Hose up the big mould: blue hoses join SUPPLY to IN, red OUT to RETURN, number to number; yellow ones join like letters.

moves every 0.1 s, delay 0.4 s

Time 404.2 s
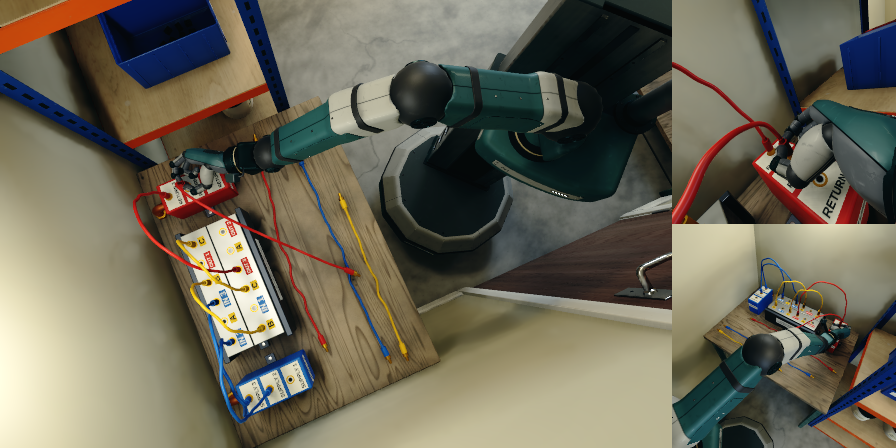C584 R407729298437544437427494568000t519536605i519557608m506545563e530654320

hold
Rm500499501
hold
hold
Rt504510496m500500501
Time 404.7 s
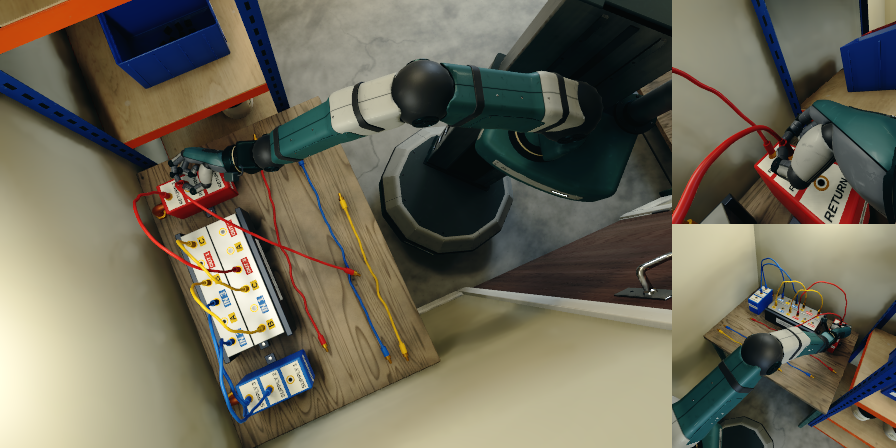C584 R407727298437544437427494568001t517535605i519557608m506546561e530654320

R500500500497501498500
R500500499493503496500
R500500499489504494500
R500500499488505492500t505510495
R500500499488505492500
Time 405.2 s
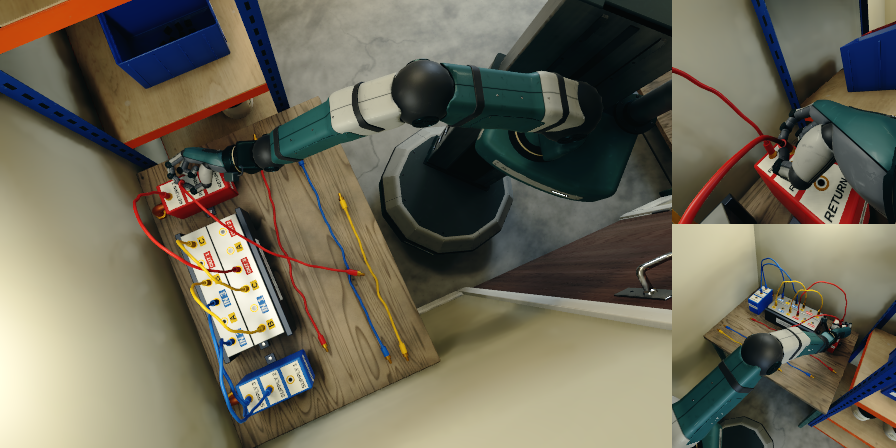C584 R407727298437544437427494568000t515535605i524556607m506545562e530654320

R500500499489505493500
R500500499492504494500
R499500499494503495500
hold
Rt505511495i498488492
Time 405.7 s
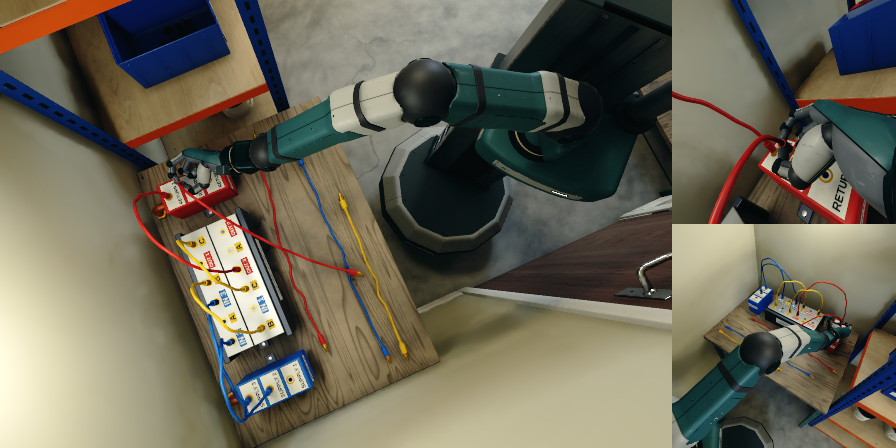C584 R407727297437539433433514572001t516535605i524557607m506545562e531653319

R501500500500500500500
hold
Rt503511495i502489493
hold
hold
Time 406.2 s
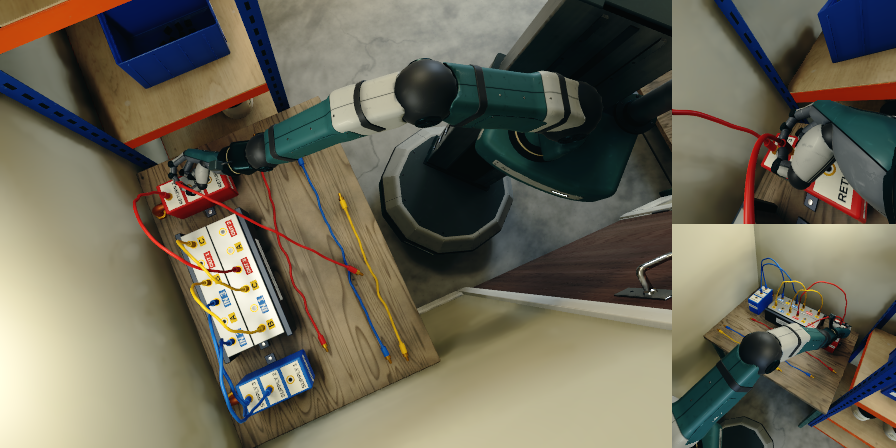C584 R407727297436537433437525573001t517535606i522557607m506545562e531652319

hold
hold
hold
hold
hold
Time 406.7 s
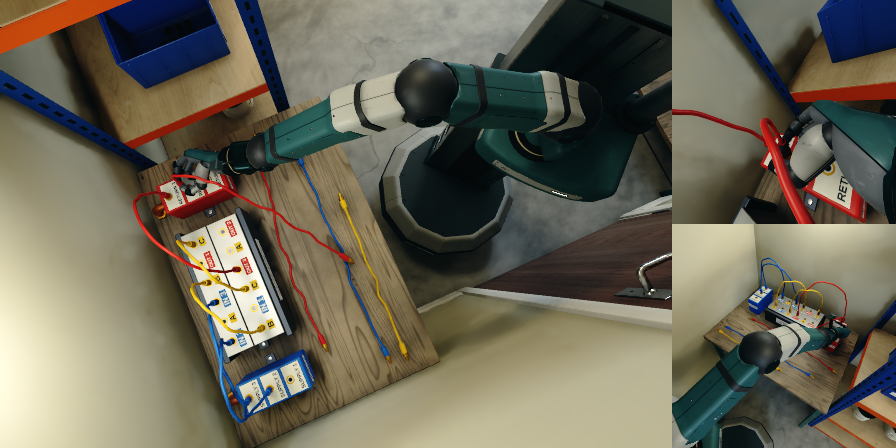C584 R407727297436537433437525573002t520534606i518557607m506545562e531652319

hold
hold
hold
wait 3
R500500501502499502500
R501500501505497505500
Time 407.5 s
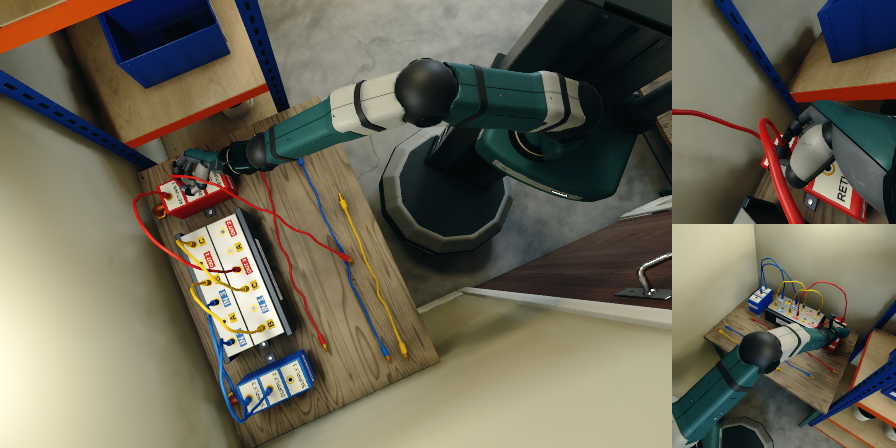C584 R407727297436537433437525573002t520534606i519557607m506545562e531652319

R501500501508496507500
R501500500510496508500
R501500500509496508500t500511495
R501501501509497507500
R501501501507497505500
R501500500506498504500
R501499500503499503500
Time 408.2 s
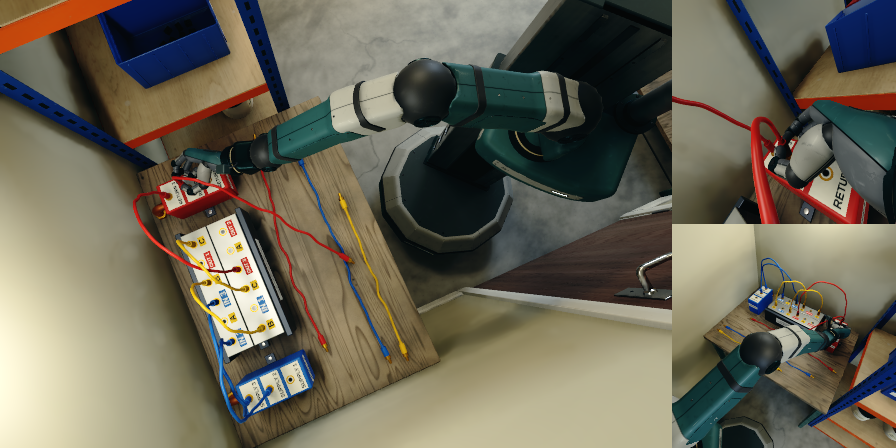C584 R407727298436539433432512572002t520534606i519557607m506545562e531653319

hold
hold
hold
R501502499500500501500
R501503499501500502500
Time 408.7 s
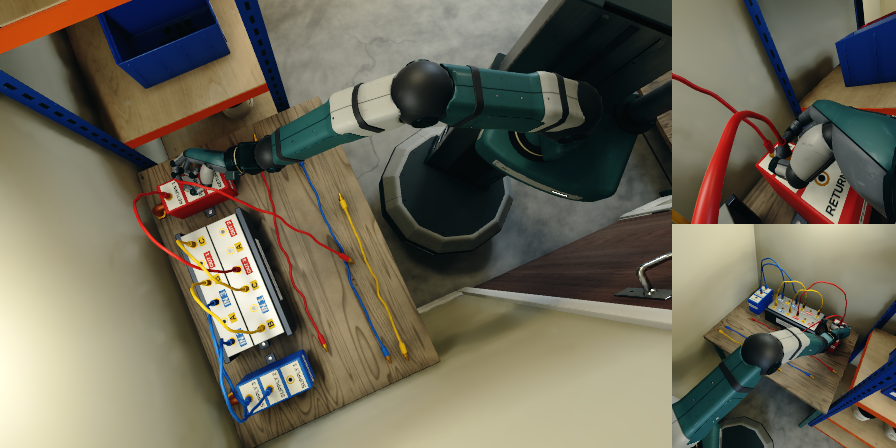C584 R408728298435540435428497570002t520534606i519557607m506545562e530654320

R501505499
R500504499500500501500
R498503499
R496503499
R495503500t500514493i503486491
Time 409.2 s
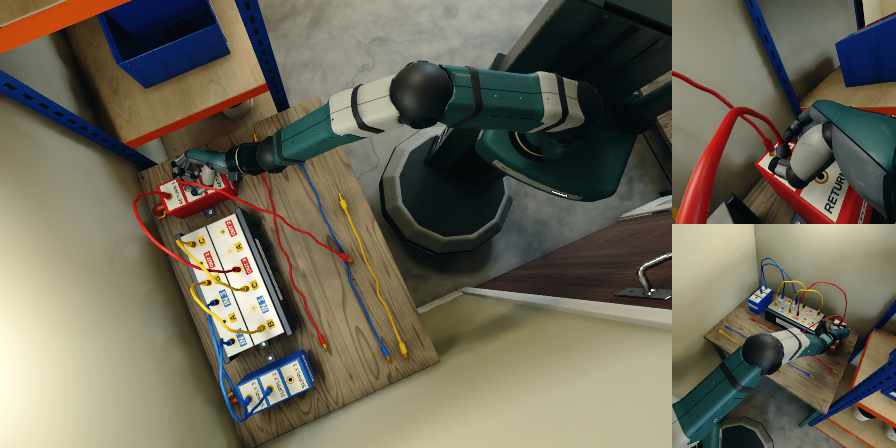C584 R408729298435540435428495569002t520534606i519557607m506545562e530655319

R495503500t500516491i504484489
R495503500t500519490i504482488
R496503499t501521488i505480485
R499503500t501523486i505478483
R502502500t501524485i505477482
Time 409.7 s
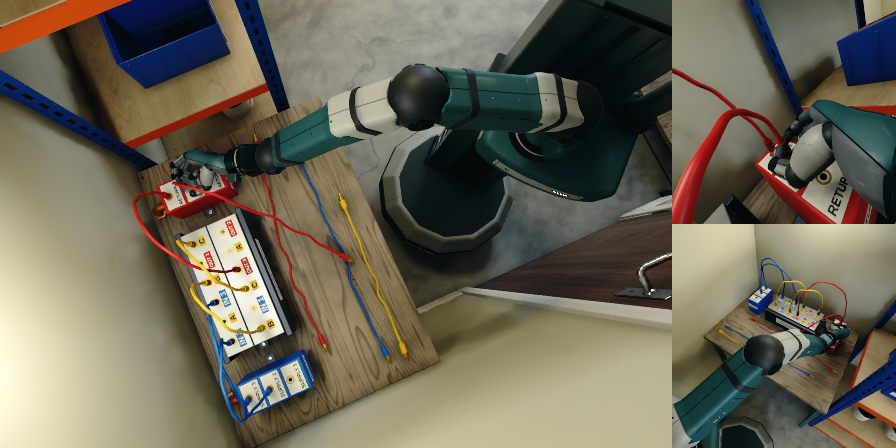C584 R406729297434539435428495569001t520534605i519557607m506545562e529657319

R504504500
R504505500i505477482
R503505500
hold
hold
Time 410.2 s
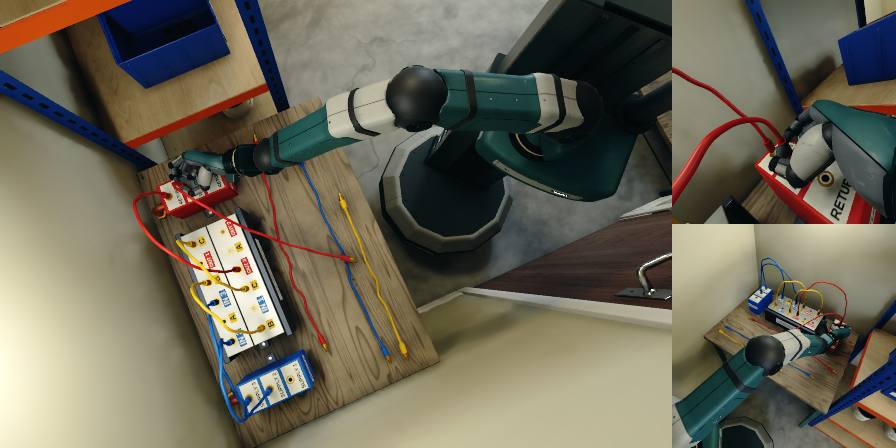C584 R406730297434539435428495569001t520535605i519557607m506545562e529658319

hold
hold
hold
hold
hold
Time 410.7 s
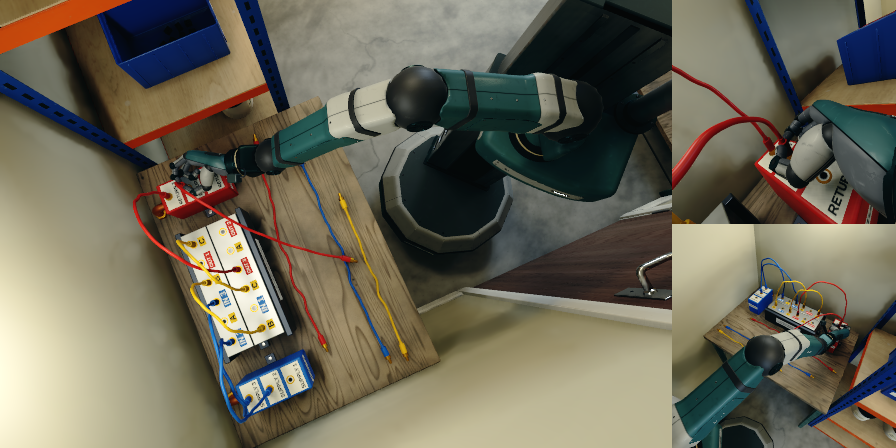C584 R406730297434539435428494569000t519536605i519557607m506545562e529658319

R500505501
R500506501
R502506501
R504507501
R503508500t501523486i505476480
R501508500
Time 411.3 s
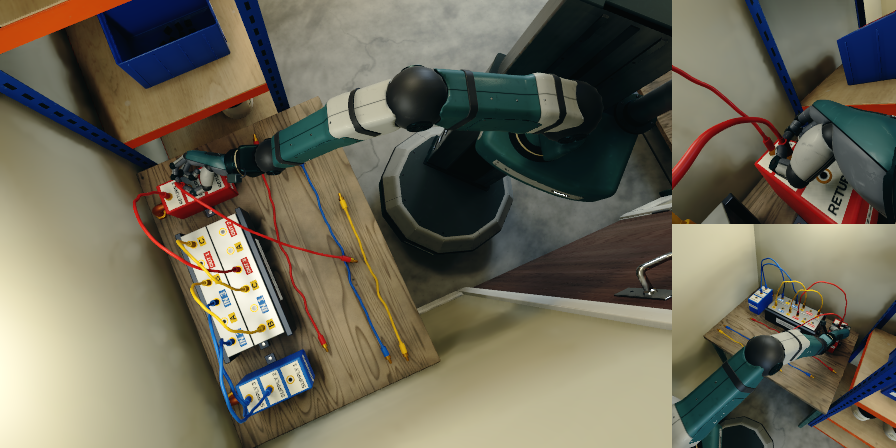C584 R406730297434539435428494569000t519536605i519557607m506545562e529658319

hold
hold
hold
hold
hold
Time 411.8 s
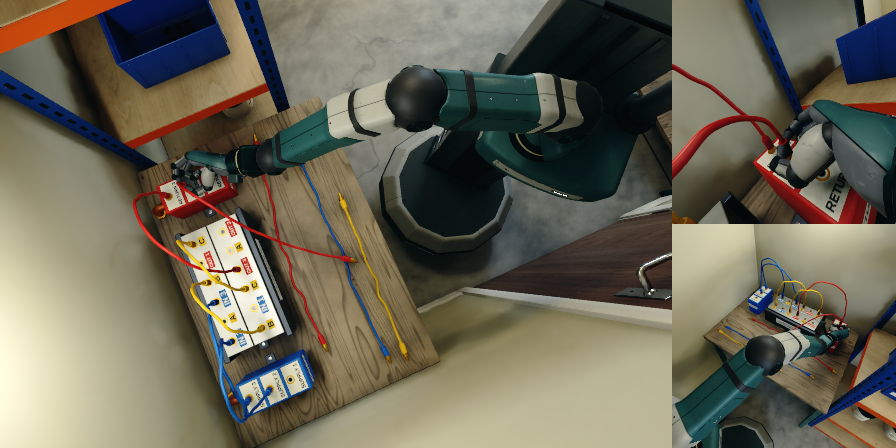C584 R407731297434538435428494569000t519536605i519557608m506545562e529658319

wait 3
R501504500t501517491i504482487
Rt500505498i501494497
R501503500t500499500i500501500
Rt500496501i500503500
R500501500500500499500t500495501i500504500
R500497500500500499500
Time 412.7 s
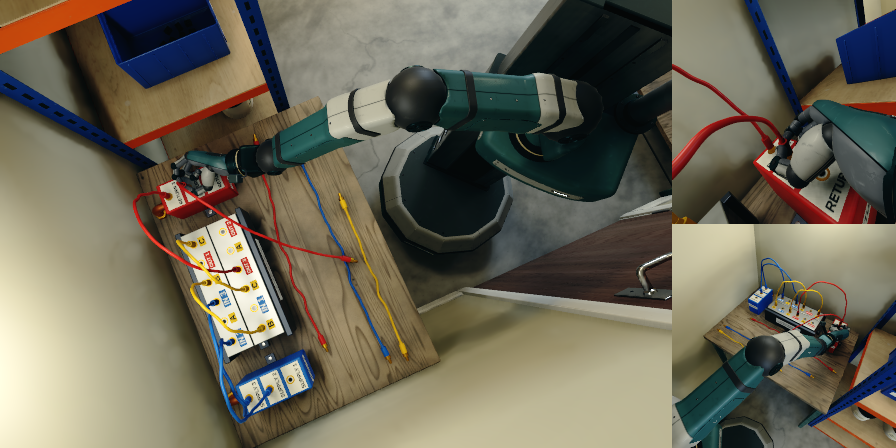C584 R407731297434539435428494569001t519536605i519557608m506545562e529658319

R500492501500500499500t500498499i500502500
R501491501500500499500t499500499i499502500m500499504
R500492500500500499500t499500500i499502500m500498507
R500494500500500499500m500499508
R500496500500500499500t499500501m500499507
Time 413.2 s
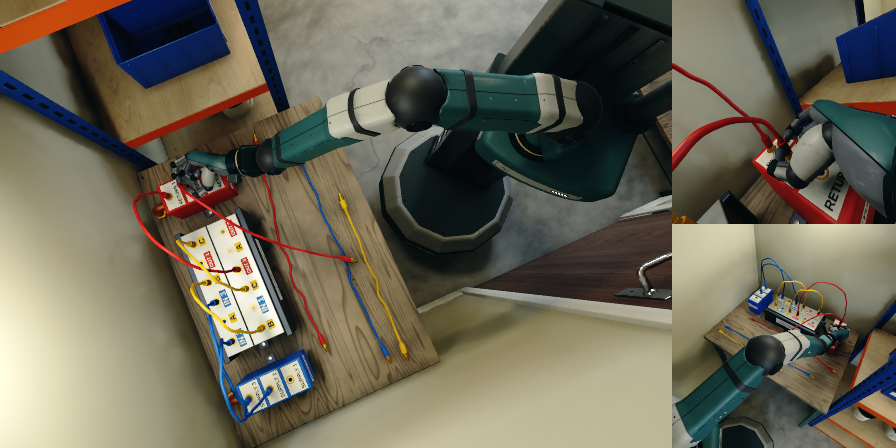C584 R407731298435540435428495569008t519530606i519562608m506545562e529657319

Rm500500505
hold
hold
Rt500505500i500495500m500500501
R501501500
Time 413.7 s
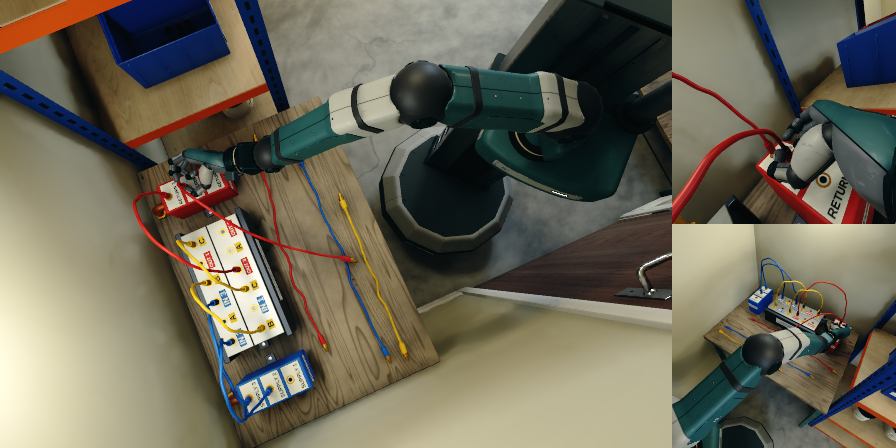C584 R407728298435541435428496570008t518530606i518564608m506543570e530654320

Ri501495500
R500500500i501495500
Rt500501500i501495500
Rt500498500i500495500
Rt500496500i500495500
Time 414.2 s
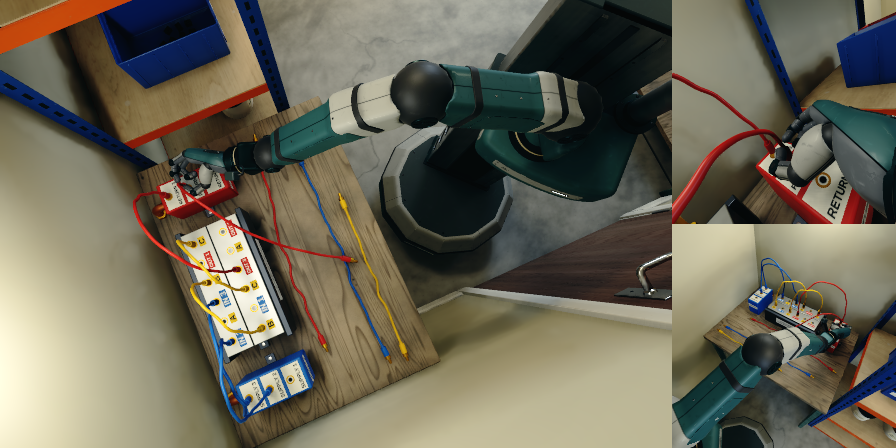C584 R407728298435541435428497570002t518534607i518560608m506543574e530654320

Rt501504497i501495497
Rt502518490i504485489m500500498
Rt504528481i506478480m500500497
Rt503526483m500500497
Rt503525483m500500497
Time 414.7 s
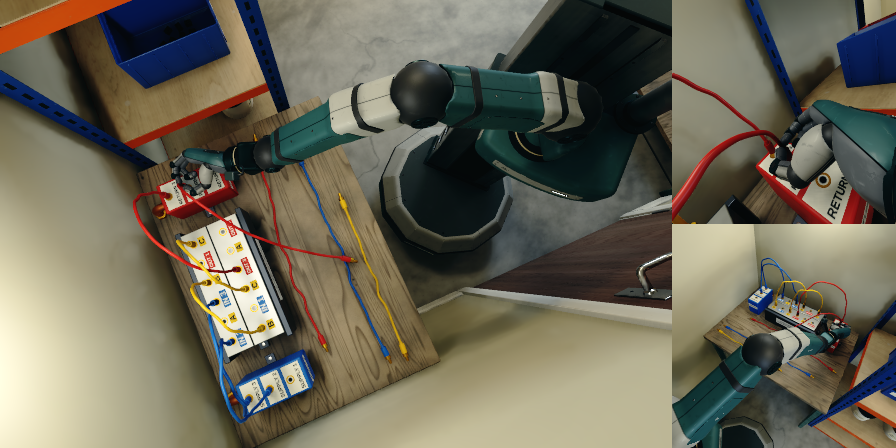C584 R407728298435541435428497570001t518533607i519554608m506543574e530654320

Rt503521486i505480484m500500497
Rt502518489i504482488m500500497
Rt501514492i503485491m500500497
Rt501513493i503486492m500500497
R500501500t501514492i503486491m500500497
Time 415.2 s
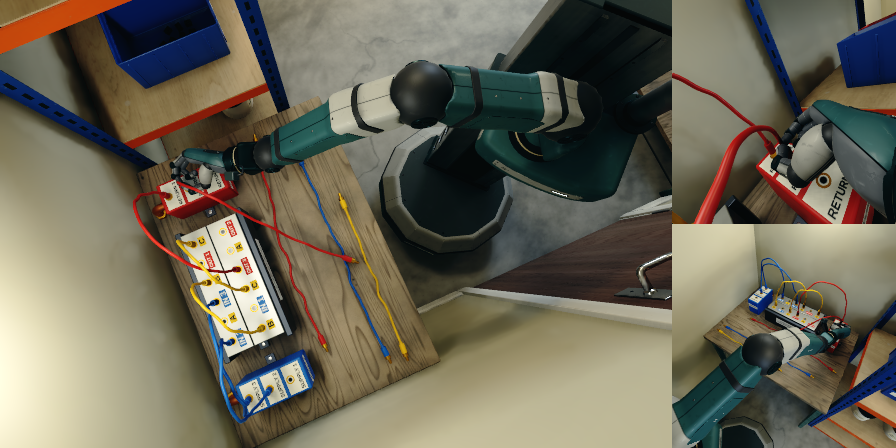C584 R407728298435541435428496570000t518538605i519553607m507543570e530654320

R499502499
R499504499t502516491i504484489m500500497
R500507500t502519489i504482487m500501498
R500512500t503522486i505479484
R500518500t503524483i505477481m500501499
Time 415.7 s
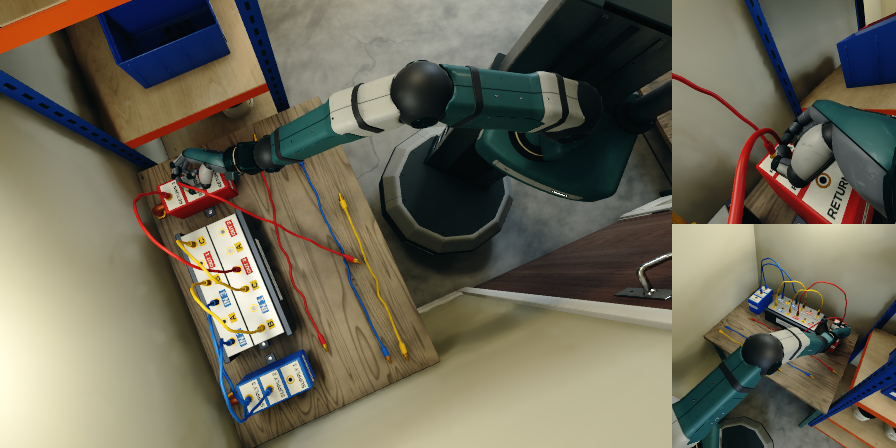C584 R407728298435541435428496570000t518537606i519553608m507543566e530654320

R500523500t504526481i506475479m500501499
R500526500t504528479i507474477
R500523500
hold
hold
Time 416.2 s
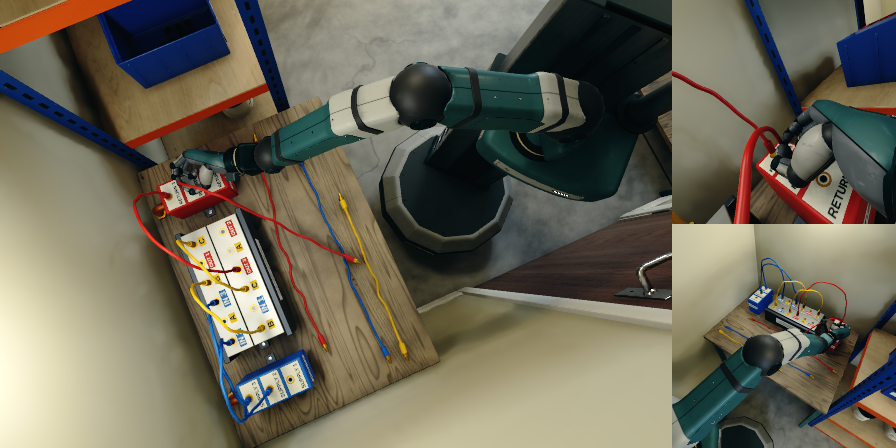C584 R407729298435539435428495570000t519537605i519553607m507544563e529656319

hold
hold
hold
R502516500t503526481i506475479m500500501
R502510500t501516491i503485489m500499504
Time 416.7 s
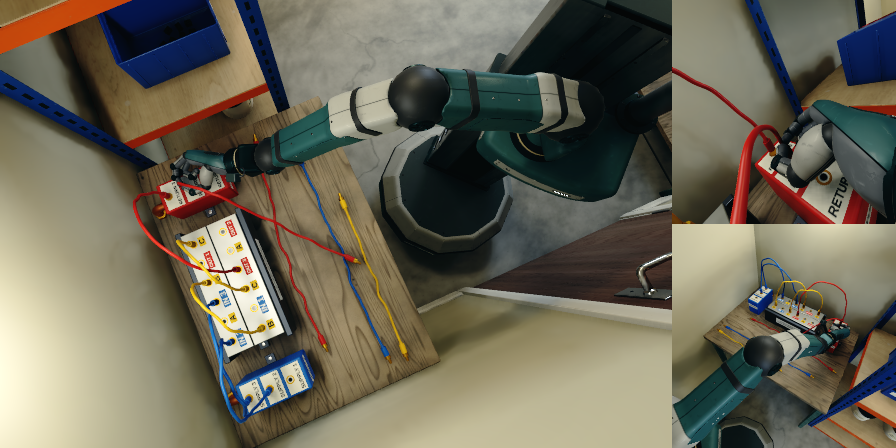C584 R406730297435539435428495569000t519538605i519553607m507545562e529658319

R502505500t500501499i500503498m500499506
R502500500t499491502i498512501m500498508
R501499501t499489502i498513501m500499508
R501498501t498488502i498512501
R503496502t499495501i499504500
R507493505500501500500t499500500
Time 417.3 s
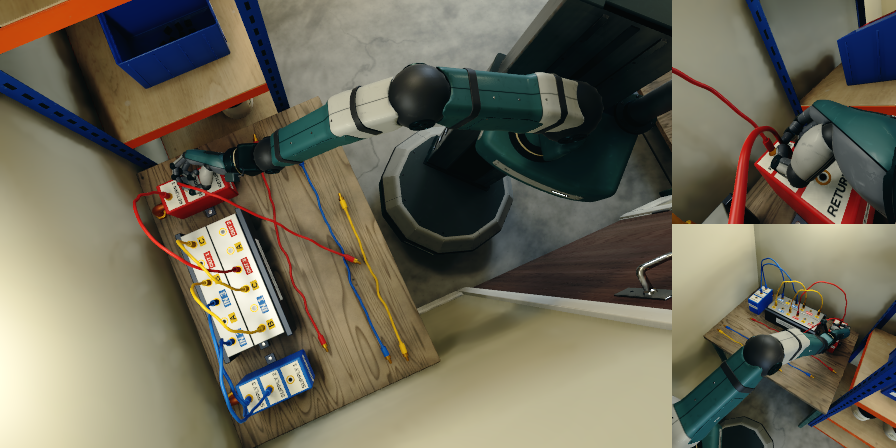C584 R407730298436541435428496569000t519538605i519556607m507544567e529656319

R514490508t500502500i500498500
R522489509500501500500
R529493508
R532497506
R533499504
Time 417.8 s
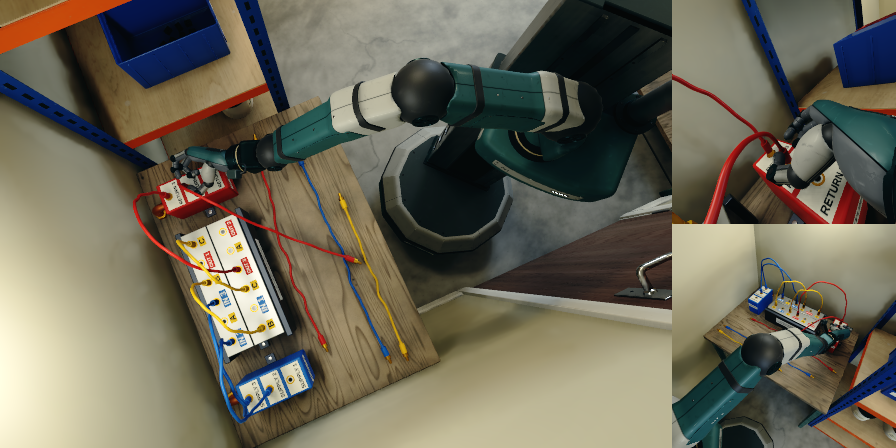C584 R409727299435541436429497570013t517527607i517567608m507543574e530653320

R533499503499500500500
R533499503
R533499503500500500500
R534499503
R534499502
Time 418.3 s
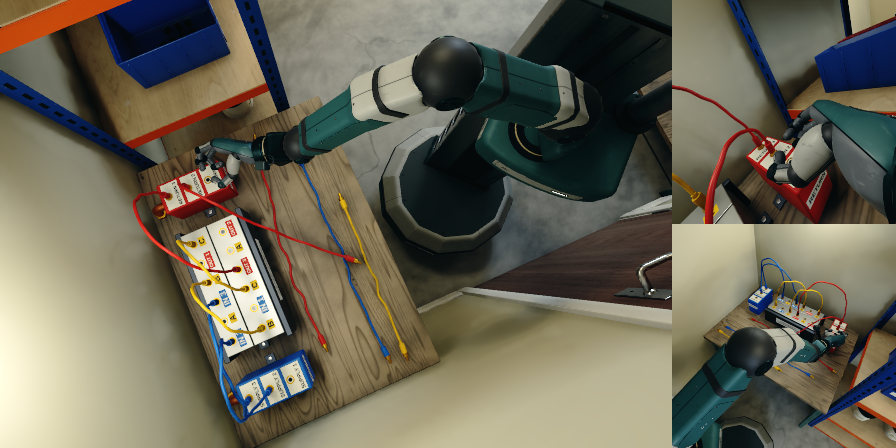C584 R425725303434541437430496571011t517528607i517566608m507543574e537642322

R538495502
R542490501502499499500
R544485497507497498500
R543482490511494497500
R534483484515491496500
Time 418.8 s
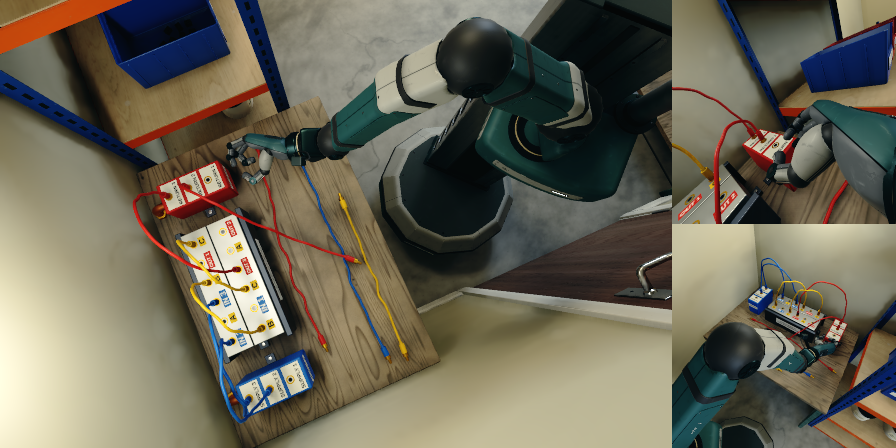C584 R441724305434541437430496571011t517528607i517566608m507543574e544633322

R523485480517490496500
R517486479517489496500
R516487479517489496500
R517489479516488496500
R517491479516488496500
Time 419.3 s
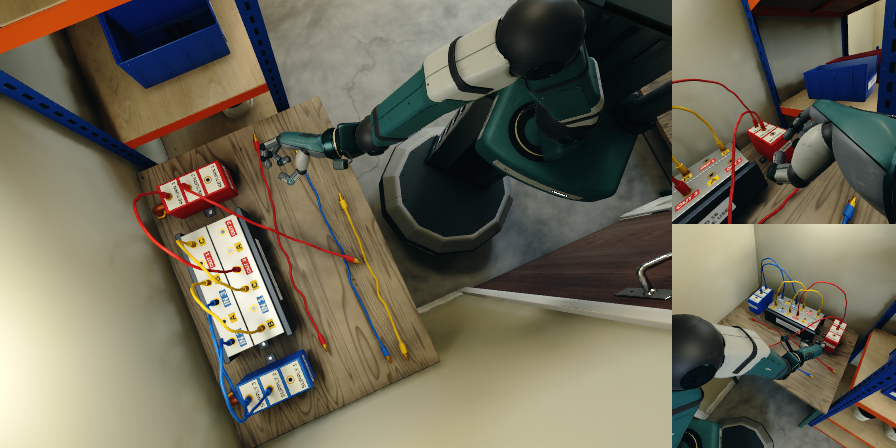C584 R463717302441554440423488563011t517528607i517566608m507543574e559619322

R517494480516487497500
R517495480516487497500
R517497480515487498500
R516497480515487498500
R516499480514486498500
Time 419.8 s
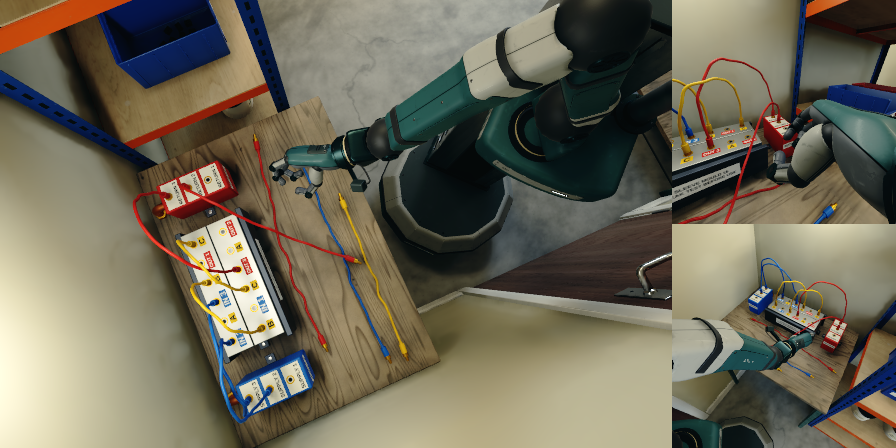C584 R472712293458574449411477540011t517528607i517566608m507543574e572612321

R516499480514486498500
R516500480514486498500
R516502480514485499500
R516506480514485499500
R517510480513485499500
